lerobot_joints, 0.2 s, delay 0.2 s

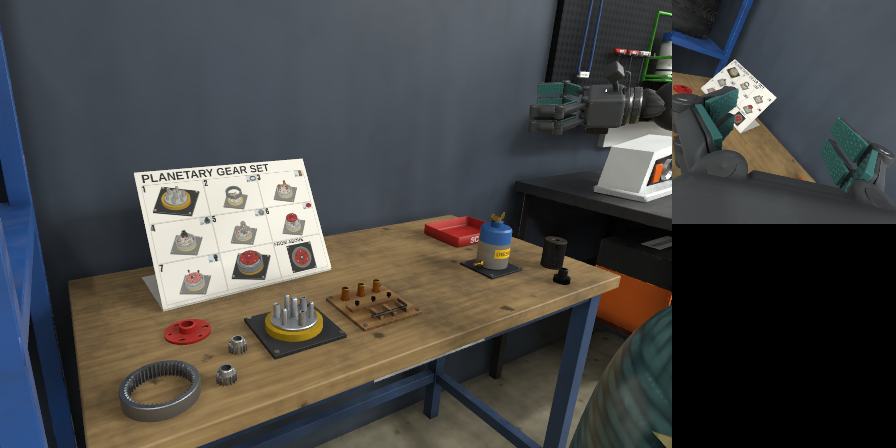R joints 143 99 80 124 100 43 -10, 579 -467 430, 90 44 -6, 44 -84 31, 110. Torso joints 474. Base. Camera 66 376 473, 77 -56 -31, -58 -81 3
{"j1.pos": 143.5, "j2.pos": 98.6, "j3.pos": 79.9, "j4.pos": 124.0, "j5.pos": 100.0, "j6.pos": 43.2, "j7.pos": -9.7, "grip.pos": 98, "t1.pos": 473.8, "forward.pos": 0.0, "left.pos": 0.0, "turn_left.pos": 0.0}

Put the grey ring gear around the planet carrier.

{"j1.pos": 140.7, "j2.pos": 94.6, "j3.pos": 73.5, "j4.pos": 131.7, "j5.pos": 78.2, "j6.pos": 21.9, "j7.pos": -16.5, "grip.pos": 27, "t1.pos": 473.8, "forward.pos": 0.1, "left.pos": 0.0, "turn_left.pos": 0.0}
